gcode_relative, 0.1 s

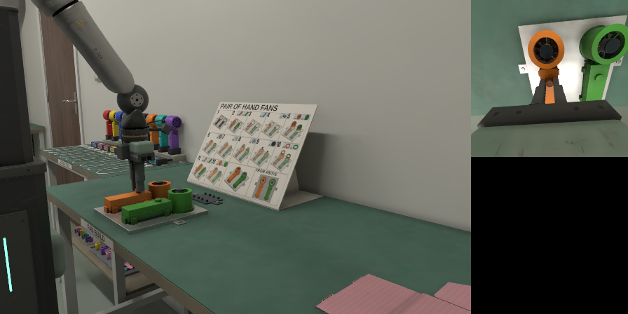R 43 -335 61, 0 0 -100, -100 0 0, 15. Base. Camera -834 82 304, 75 -64 -18, -65 -76 -1

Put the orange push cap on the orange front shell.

G91 G1 X0.0 Y0.0 Z-1.7 A0.0 B0.0 C0.0 S0.0
